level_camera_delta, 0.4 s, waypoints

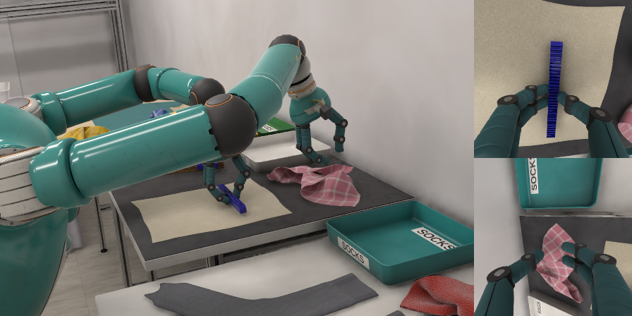R 164 374 1183, 35 93 15, -85 38 -36, 27, tips 0 -23 145, 12 21 147, -12 21 146. L -55 475 1240, 12 99 4, 94 -12 33, 10, tips 0 14 144, 12 -13 146, -12 -13 146. Base. Camera 498, -2 30 95, 100 8 0

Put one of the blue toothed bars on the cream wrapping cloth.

R500500500500500500501t500499500i500500500m500500500 L499503503500500501490t500484492i500514494m500514494 B500500500
